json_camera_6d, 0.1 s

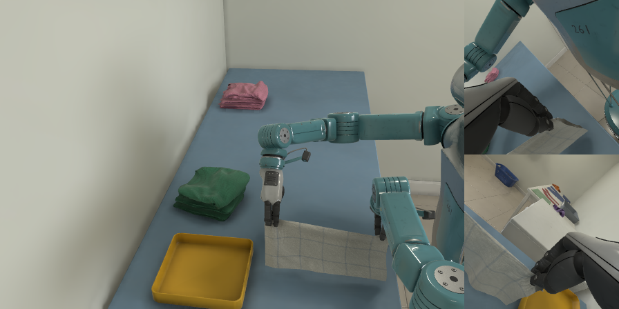R 107 174 1221, 3 89 45, -22 44 -87, 0, tips 15 37 124, 21 47 125, 5 47 125. L 373 193 1168, 4 86 51, -18 51 -84, 0, tips 15 -38 125, 21 -49 125, 4 -49 126. Base. Camera 966, -4 -86 -52
{"right": {"position": [0.107, 0.174, 1.221], "rotation": [0.974, 0.078, -0.213, -0.225, 0.441, -0.869], "gripper": 0.000, "thumb": [0.015, 0.037, 0.124], "index": [0.021, 0.047, 0.125], "middle": [0.005, 0.047, 0.125]}, "left": {"position": [0.373, 0.193, 1.168], "rotation": [0.982, 0.057, -0.180, -0.183, 0.514, -0.838], "gripper": 0.000, "thumb": [0.015, -0.038, 0.125], "index": [0.021, -0.049, 0.125], "middle": [0.004, -0.049, 0.126]}, "base": [0.000, 0.000, 0.000]}

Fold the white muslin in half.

{"right": {"position": [0.107, 0.170, 1.218], "rotation": [0.974, 0.078, -0.213, -0.225, 0.441, -0.869], "gripper": 0.000, "thumb": [0.020, 0.071, 0.107], "index": [0.018, 0.026, 0.113], "middle": [0.005, 0.035, 0.119]}, "left": {"position": [0.373, 0.190, 1.166], "rotation": [0.982, 0.054, -0.180, -0.181, 0.514, -0.838], "gripper": 0.000, "thumb": [0.020, -0.076, 0.105], "index": [0.018, -0.025, 0.112], "middle": [0.005, -0.036, 0.118]}, "base": [0.000, 0.000, 0.000]}
